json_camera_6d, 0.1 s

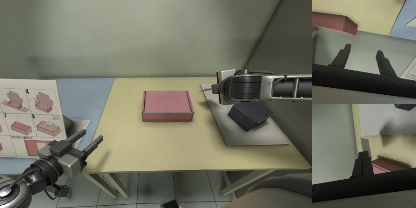R 254 -69 521, 17 -14 98, 15 98 11, 0. L -220 109 430, 33 -39 86, -94 -25 24, 60. Base. Head -19 46. Camera 503, 0 -70 -71
{"right": {"position": [0.254, -0.069, 0.521], "rotation": [0.973, -0.130, -0.189, 0.153, 0.982, 0.111], "gripper": 0.000}, "left": {"position": [-0.220, 0.109, 0.430], "rotation": [-0.122, 0.887, 0.446, -0.937, -0.251, 0.242], "gripper": 0.060}, "base": [0.000, 0.000, 0.000], "head": [-0.337, 0.795]}

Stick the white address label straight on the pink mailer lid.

{"right": {"position": [0.187, -0.066, 0.520], "rotation": [0.970, -0.076, -0.230, 0.102, 0.989, 0.105], "gripper": 0.000}, "left": {"position": [-0.220, 0.109, 0.430], "rotation": [-0.122, 0.887, 0.446, -0.937, -0.251, 0.243], "gripper": 0.060}, "base": [0.000, 0.000, 0.000], "head": [-0.337, 0.795]}
